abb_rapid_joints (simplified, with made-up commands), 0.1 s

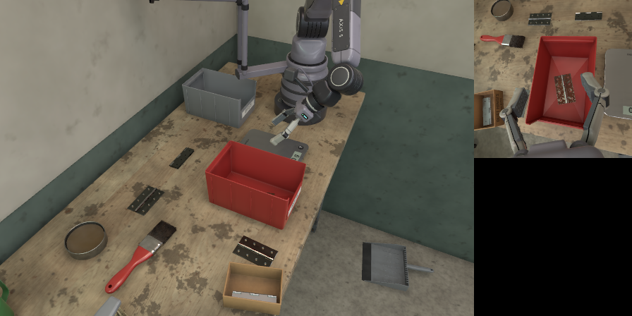R joints 21 43 93 -52 61 -51, 396 -294 256, -29 -62 -73, -90 43 -1, 70. Camera 1002 -596 763, -71 24 -66, 32 95 0
MoveAbsJ [20.6,43.2,92.8,-51.5,60.8,-51.4], v10, fine, tool0;
g_MoveTo 69.8;

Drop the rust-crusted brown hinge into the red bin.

Stop;
